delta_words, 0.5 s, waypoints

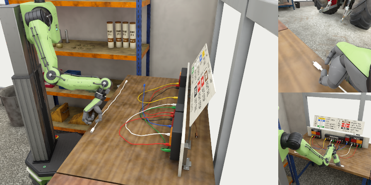R -239 671 997, 19 90 -38, -96 10 -25, 7, tips 17 31 107, 18 63 108, 6 43 74, -10 40 66. Base. Camera 697, 0 44 90, 100 0 0

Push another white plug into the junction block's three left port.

R left 3 down 24 near 9 tipaway 6 cw 1 tipleft 7 open 1t500500500i500500500m500500499r500500500 B500500500
